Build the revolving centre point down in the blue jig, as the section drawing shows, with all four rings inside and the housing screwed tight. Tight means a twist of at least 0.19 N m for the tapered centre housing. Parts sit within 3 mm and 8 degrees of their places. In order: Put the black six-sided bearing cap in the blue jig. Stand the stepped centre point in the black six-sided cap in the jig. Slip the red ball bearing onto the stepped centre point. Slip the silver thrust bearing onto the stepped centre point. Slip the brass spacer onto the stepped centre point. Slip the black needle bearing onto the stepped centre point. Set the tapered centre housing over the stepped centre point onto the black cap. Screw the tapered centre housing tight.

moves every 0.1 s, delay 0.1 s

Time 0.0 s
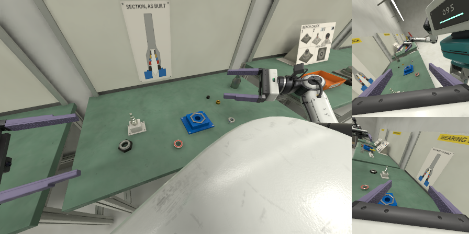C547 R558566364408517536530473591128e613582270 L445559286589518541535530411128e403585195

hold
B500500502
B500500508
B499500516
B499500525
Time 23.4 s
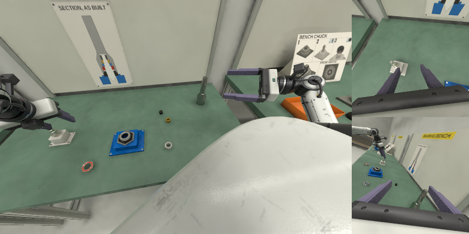C547 R558566364408517536530473591128e613582270 L378591328471584546585500553070e400559226

L454492502500493501500
L468494502500494500500
L481496502
L492499501
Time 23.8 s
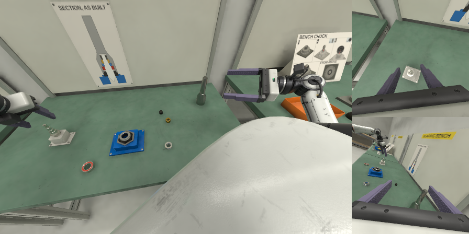C547 R558566364408517536530473591128e613582270 L363588329468584544580500559070e400553229

hold
hold
hold
L500500500
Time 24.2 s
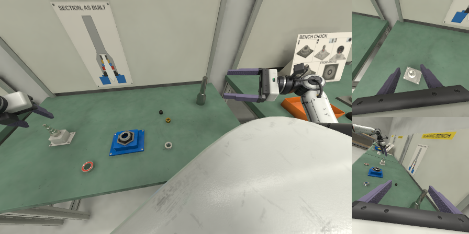C547 R558566364408517536530473591128e613582270 L363588329468584544580500559070e400554229

L500502500500499500464
L500510501
L500517502
L499518502
L499513501
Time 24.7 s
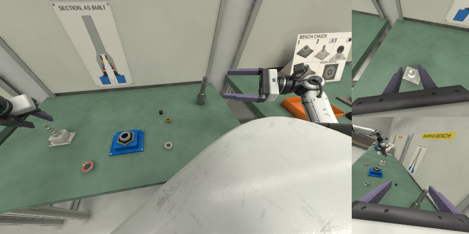C547 R558566364408517536530473591128e613582270 L363593329467584544580500560034e400556229

L500507500
hold
hold
L500500500500500500466
hold
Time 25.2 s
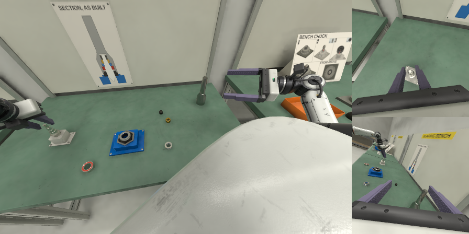C547 R558566364408517536530473591128e613582270 L363596330467584544580500560034e400557229

hold
hold
hold
hold
hold
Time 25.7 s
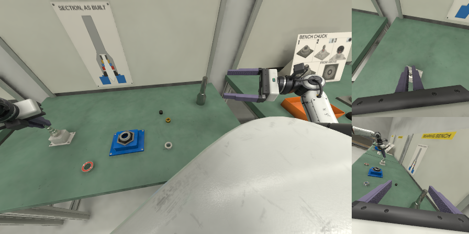C547 R558566364408517536530473591128e613582270 L363596330467584544580500560011e400557229

hold
L500497500
L500489500
L500478500
L502469500500502501500
L507469500501503501500e498491502
